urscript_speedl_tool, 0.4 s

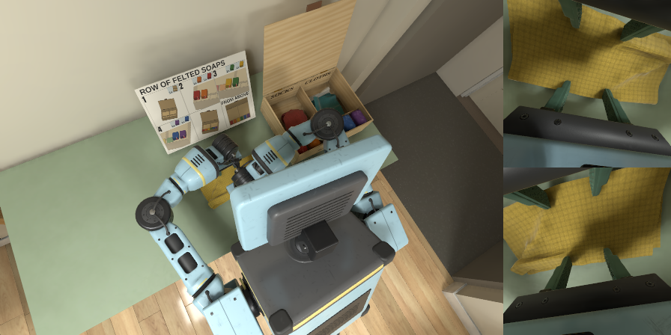R 56 1027 230, -3 100 7, 85 -1 52, 60. L 1 1026 315, 4 100 -7, -85 0 -52, 60. Base. Camera 1868, 10 95 30, 99 -10 0

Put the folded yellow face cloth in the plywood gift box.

speedl(in_tool([-0.001, -0.001, 0.019, 0.00, 0.00, 0.00]), a=5) # right
rq_move(116) # right
speedl(in_tool([-0.002, 0.001, 0.020, 0.00, 0.00, 0.00]), a=5) # left
rq_move(116) # left
set_base([0.000, 0.000, 0.000])
